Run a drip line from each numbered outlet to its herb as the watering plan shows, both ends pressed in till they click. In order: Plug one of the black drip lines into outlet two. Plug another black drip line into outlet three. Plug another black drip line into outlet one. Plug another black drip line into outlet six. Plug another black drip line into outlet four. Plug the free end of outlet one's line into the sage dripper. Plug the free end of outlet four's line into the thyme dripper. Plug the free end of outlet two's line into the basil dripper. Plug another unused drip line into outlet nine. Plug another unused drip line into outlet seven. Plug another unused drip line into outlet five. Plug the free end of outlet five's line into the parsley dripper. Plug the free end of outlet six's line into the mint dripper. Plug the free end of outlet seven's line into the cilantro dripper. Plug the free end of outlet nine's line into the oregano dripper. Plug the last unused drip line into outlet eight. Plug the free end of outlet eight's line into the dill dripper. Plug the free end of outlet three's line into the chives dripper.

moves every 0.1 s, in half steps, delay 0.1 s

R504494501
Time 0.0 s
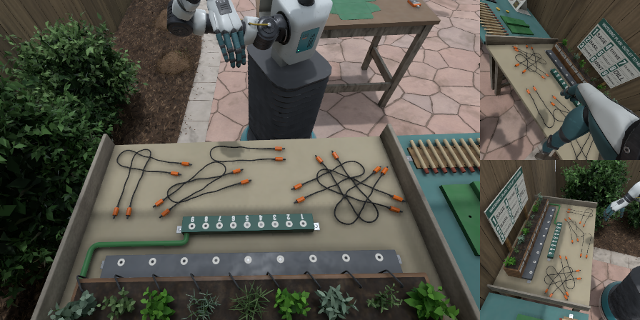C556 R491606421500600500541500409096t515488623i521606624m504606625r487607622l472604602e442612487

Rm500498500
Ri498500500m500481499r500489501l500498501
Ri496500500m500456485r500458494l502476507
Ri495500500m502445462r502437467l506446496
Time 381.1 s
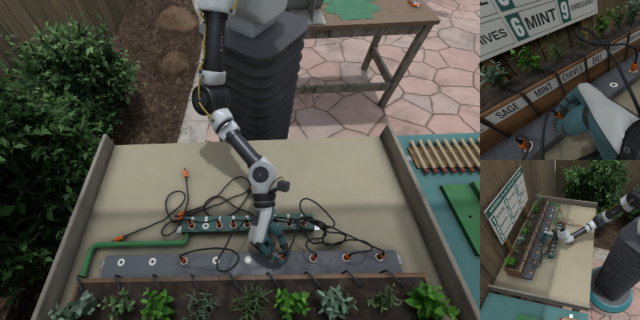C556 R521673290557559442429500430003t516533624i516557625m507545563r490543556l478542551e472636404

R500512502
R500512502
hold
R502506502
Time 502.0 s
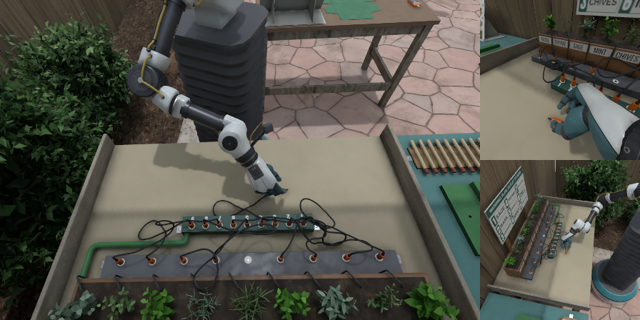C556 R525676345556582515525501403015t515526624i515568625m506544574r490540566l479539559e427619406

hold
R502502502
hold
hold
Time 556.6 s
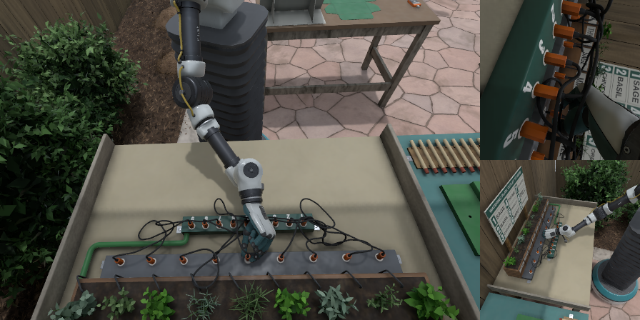C556 R499673291453547426582492443003t515534624i516559625m506545564r490542557l479541552e459627403

R502502502
hold
R501500504
R499500504
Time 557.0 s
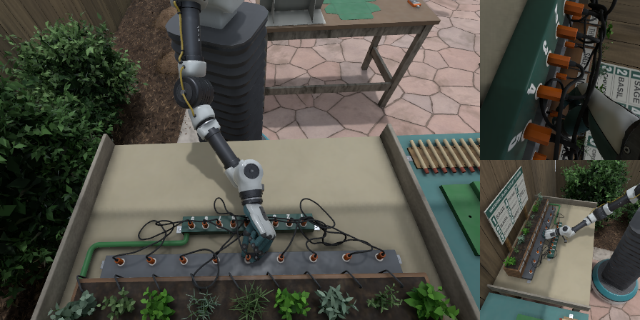C556 R500674291453547426582492443003t515534624i516559625m506545564r490542557l479541552e460627403

hold
R500500502t501509498i501491498
R500502502t502510497i502490497m500500499r499501499
R499504504t502512497i502488496l500501499
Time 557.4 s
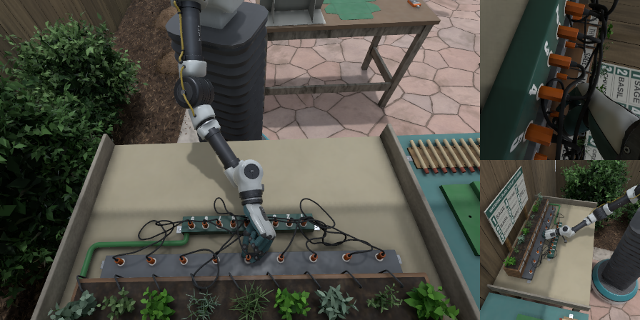C556 R500675291453547426582492443003t514534624i516559626m506545564r490542557l479541552e460627403

R499506504t502513496i502486495
R499508504t502514496i502485495m500500499
R499508504t503515495i503484494
R497508503
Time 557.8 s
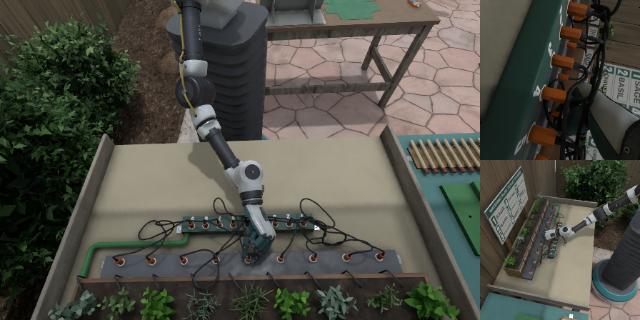C556 R500676291453547425582492443002t512535624i516559626m506545563r489543556l478542551e461627403

Rr500500499
R499504504
R499504504
hold
hold
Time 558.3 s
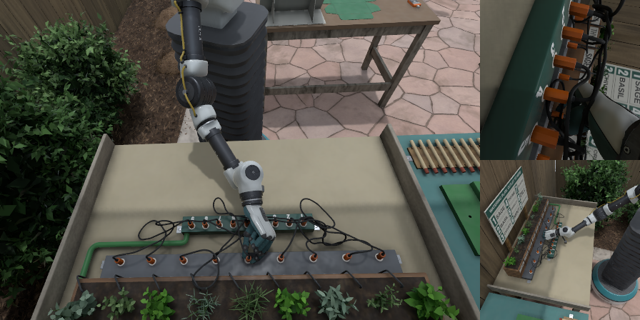C556 R500676291453547425582492443002t512535624i516559626m506545563r490543556l478542551e462627402

R497504505t505518494i503481492
Ri503480492
R496506507t505519494
R496508507t505519493
R497510505
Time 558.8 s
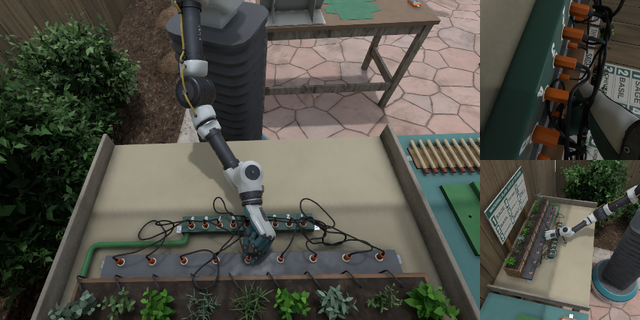C556 R500676291453547425582492443001t512536624i516559625m506545563r490543556l478542551e461627403

R497510505
hold
hold
hold
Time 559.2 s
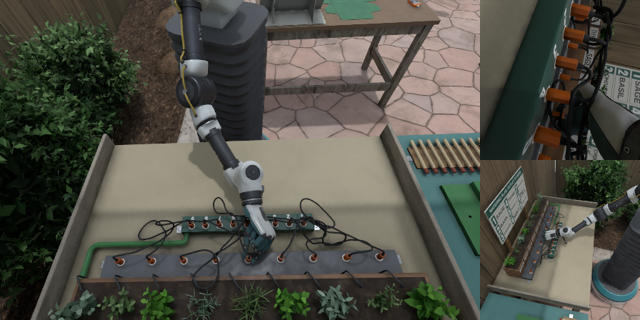C556 R500677291453547425582492443001t511537623i515560626m506545563r490543556l478542551e462627403

R494508507
R494508509
R494510509
hold
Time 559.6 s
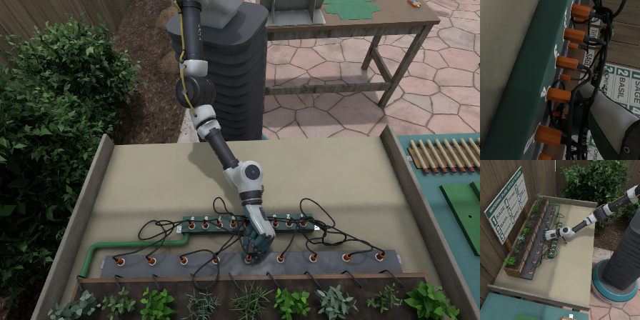C556 R500677292453547425582492443001t510537623i515560626m506545563r490543556l478542551e461627403

R494510507
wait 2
R494506507t507515495i504480493m500500501r500500501
R494502507t506506498i502490496m500501503r500498503l500499501
R497498505t505496501i500500499m500499506r500499505l500499505
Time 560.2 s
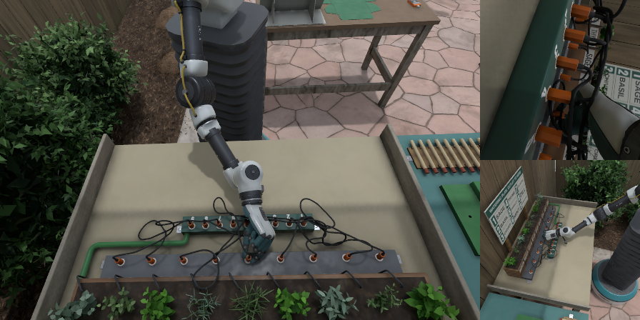C556 R499677292453547426582492443001t510537623i515561626m506545563r490543556l478542551e461627403

R497492505t504492501i498504499m500498509r500498506l501498505
R499480504t504492501i499504500m500499507l501499504
R500470502500500500500t502500500i500498499m500500505r500499505l501499505
R502466502t501509498i501492498m500500501r500500503l500499503
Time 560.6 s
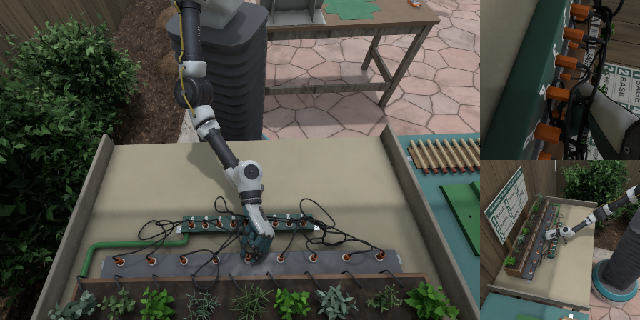C556 R499676292453548426582493443008t515531624i515564625m506543572r490541562l479540556e460628403

R502470502t501514497i502487497m500500497r500501499l500500499
R502480502t499500501i499503501m500500501r500500501l500500501
Rt499500500i500501500m500500501l500500501
Rt500502499i500498499m500500499r500500499l501500499
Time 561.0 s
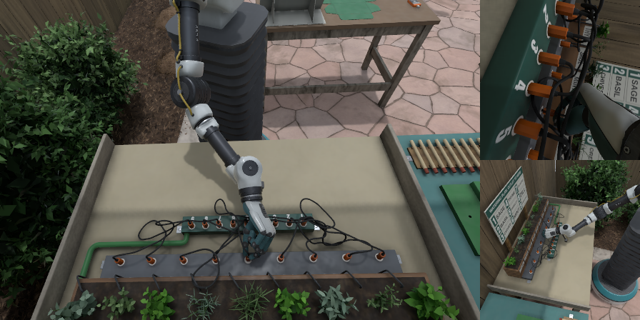C556 R499671292453548426582492443000t516538623i516557624m507544571r490541564l478539558e457627403

R502496502t501505498i501494498m500500497r500500497
Rt501506499i501494499m500500497
Rt500497501i500504501m500500503r500500503l500500502
Rt500502500i500499500m500500502r500500502l500500502
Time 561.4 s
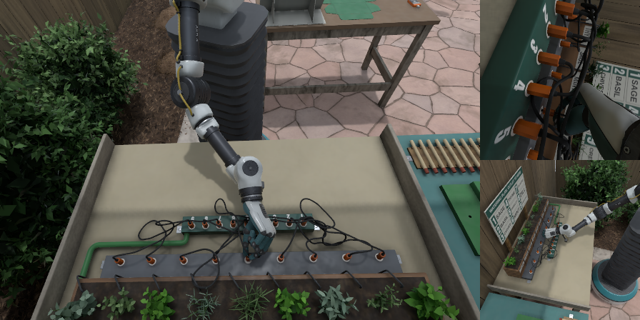C556 R499671292453548426582492443000t515538623i516557624m507544570r490540563l479539557e457627403

Rt501508498i501494498m500500499r500501499l500501499
Rt501510497i501491497r500500497l501500497
R498500502m500500497r500500497l501500497
R498504502i501492497m500500497r500500497l501500498
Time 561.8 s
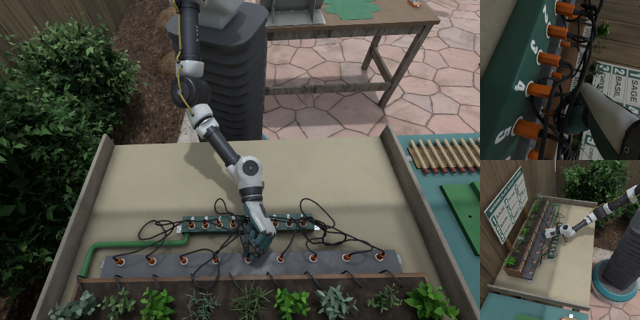C556 R499671292453548426582492443000t515539623i516557624m507544571r490541563l479540557e458627403

R496508501t501508497m500500497l500500498
R496510501m500500497r500500497l500500498
R495514503m500500497r500501497l500500498
R495516505m500500497l500501498
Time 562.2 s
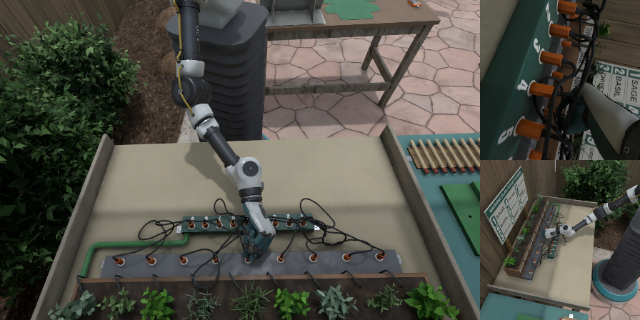C556 R499672291453547426582492443000t514540623i516557624m507544567r490541560l479540554e458627403

R495518505
R495520505m500501498r500501498l500501499
R492522507
R492524507
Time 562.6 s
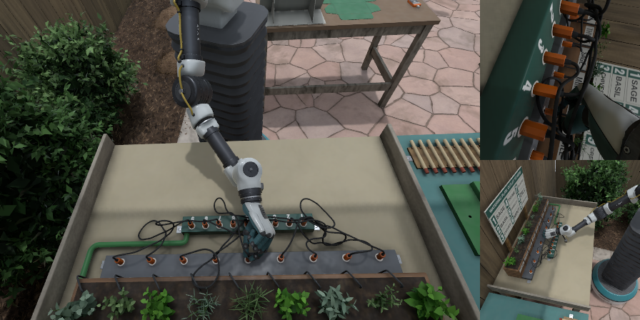C556 R499673291453547425582491443000t512541622i516558624m507544564r490542557l478541552e459627403

Rt503505499i501492498m500500499r499501499l500501499
Rt503501500i501496499m500500501r499500501l500501500
Rm500499502r500500502l500500501
Rm499499503r500499503l501499502
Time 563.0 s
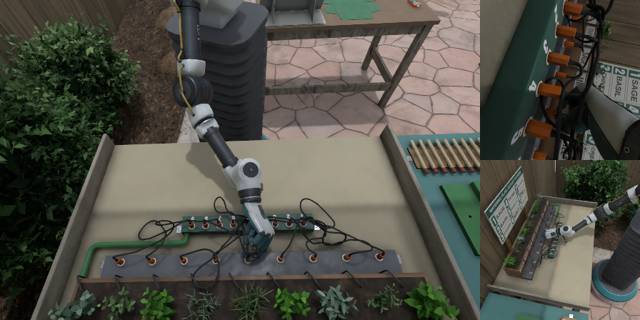C556 R499674292453547425582491443000t512541622i516559625m507545563r490543556l478542551e459627403

Rl501499502
R497510503t503499500i501496499m500500502r500500502
R497504503t503494501i500501500m500499503r500500503l500500502
R499500504t503489502i500504501m500500507r500500504l501497504
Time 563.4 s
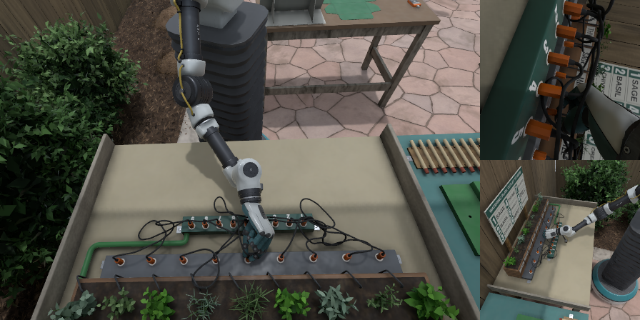C556 R499674292453547425582491443000t512541622i516560624m506544566r490542559l479541553e459627403

R500494502t502489502i499505501r500500504
R503488505t501491502r500500502l501498503
R506482509t500494501m500500502r500500502
R511482517m500500502
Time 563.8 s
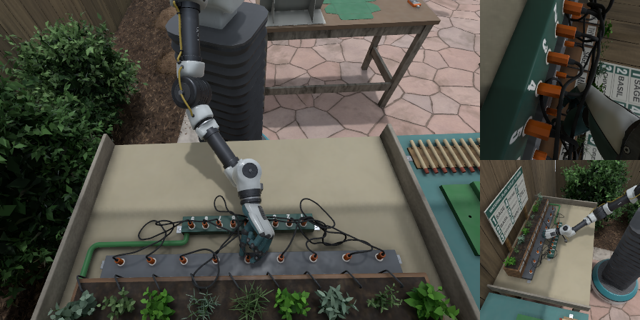C556 R499674291453548426582492443010t515529624i515565625m506544573r490542564l479538558e458627403

R516480522l500501501
R521474525r500499501
R522470529t501500500
R524462532t500502500r500499501
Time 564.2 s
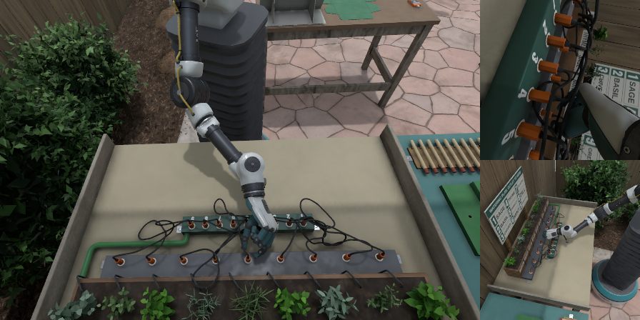C556 R502670295453548426582492443013t515526625i515565626m506543574r490541565l479539559e456628404

R524454532l500500501
R524442534
R522434533
R518430532
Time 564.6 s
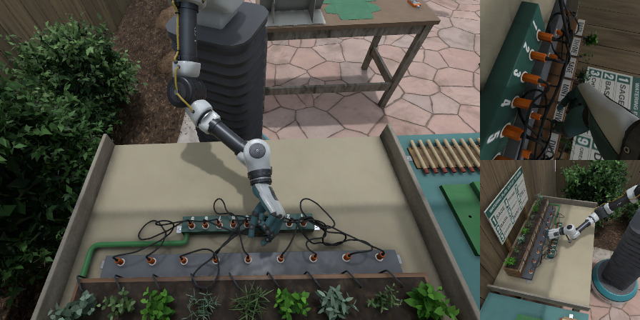C556 R506662301453548426582492443011t515528625i515565626m506543574r490540566l479539560e453629406

R514428530
R511436527
R508450520
R505470513
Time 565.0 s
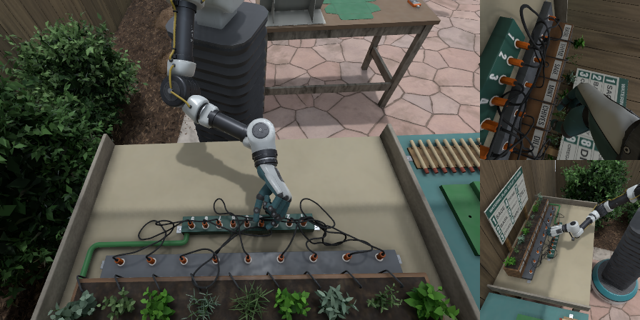C556 R509649307453548426582492443011t515528625i515565626m506543574r490540566l479539560e449627404

R503486507
R502494502
hold
hold
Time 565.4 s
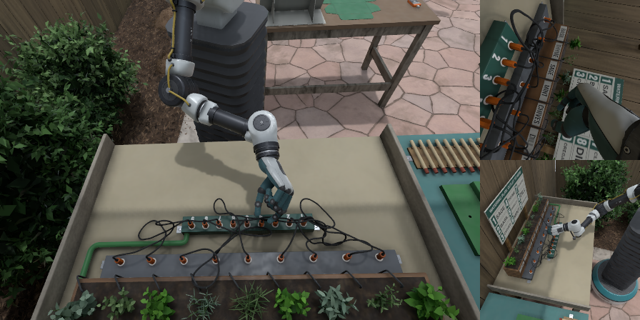C556 R510645308453548426582492443011t515528625i515565626m506543574r490540566l479539560e448626404

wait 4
R499492512t500493500i500507500
R499486526t500481500i500519500
R497480544t500471500i499529500
R496474558t500476499i500523499
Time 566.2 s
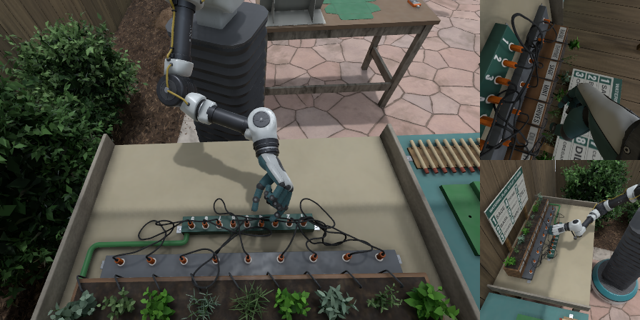C556 R510644311453548426582492443029t515517625i515577626m506544575r490540566l479539560e447626404

R495468573t500486499i500513499
R492462584
R493458592
R492456596
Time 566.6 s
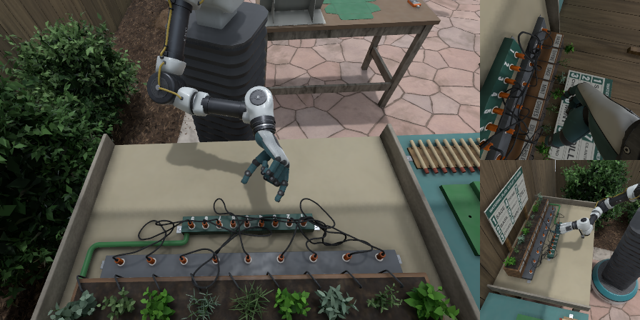C556 R508638326453548426582492443057t515498624i515596625m506544575r490540566l479539560e439625406

R493456599
R493456599
R494458595
R494462585
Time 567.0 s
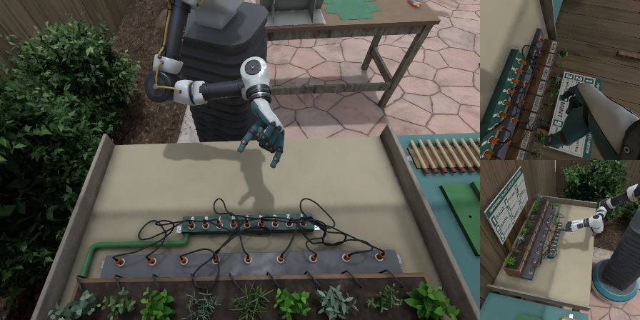C556 R506630345453548426582492443057t515498624i515596625m506544575r490540566l479539560e435627411

R496468569
R497474554
R500482541
R500488529
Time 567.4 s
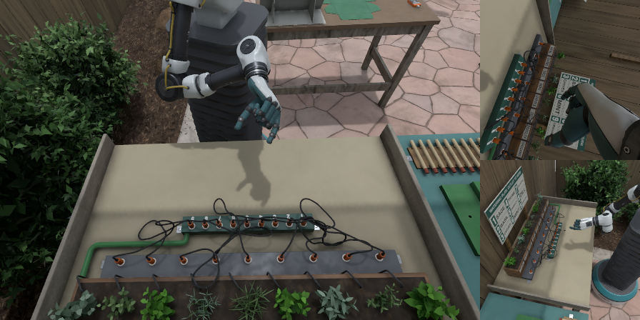C556 R505624358453548426582492443057t515497624i515596625m506544575r490540566l479539560e439635422

hold
hold
hold
hold
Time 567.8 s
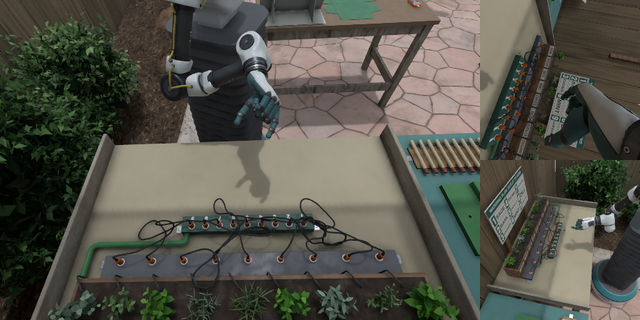C556 R504623361453548426582492443057t515497624i515596625m506544575r490540566l479539560e441638426

R503496503
hold
hold
hold
hold
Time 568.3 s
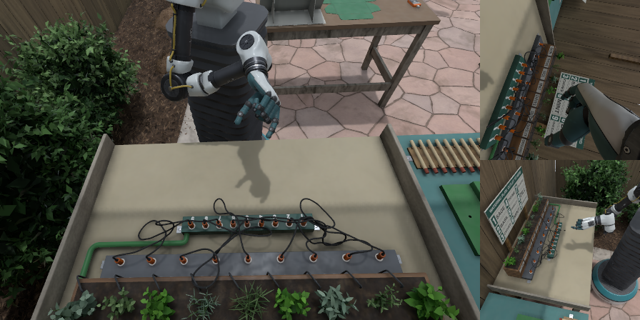C556 R504623361453548426582492443057t515497624i515596625m506544575r490540566l479539560e442638426

hold
hold
hold
hold
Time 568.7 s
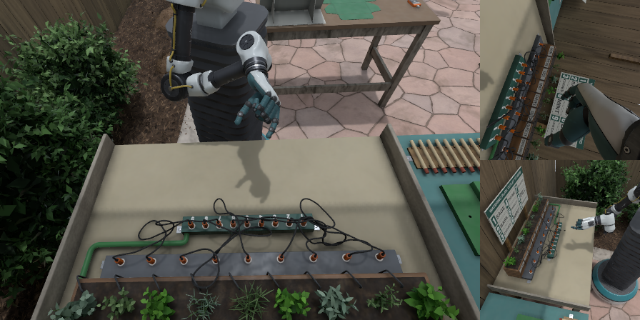C556 R504623361453548426582492443057t515497624i515596625m506544575r490540566l479539560e442638426

hold
hold
hold
hold
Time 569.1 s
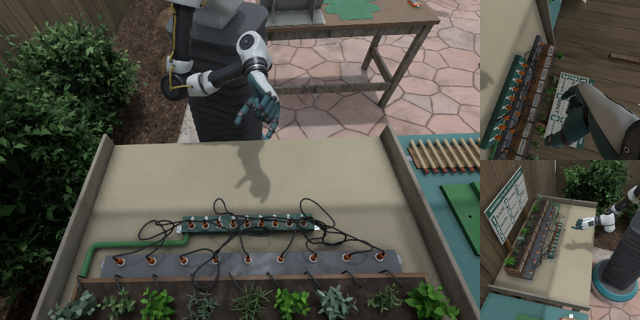C556 R504623361453548426582492443057t515497624i515596625m506544575r490540566l479539560e442638426

done
